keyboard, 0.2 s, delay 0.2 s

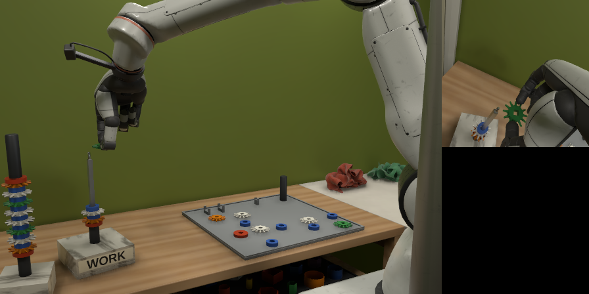R -262 183 962, -15 99 0, -34 -5 94, 21, tips 24 37 154, 24 97 156, 9 63 96, -14 59 85, -31 58 77. Base. Camera 448, 0 19 98, 100 1 0

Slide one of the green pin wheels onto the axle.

> d1 w1 x3
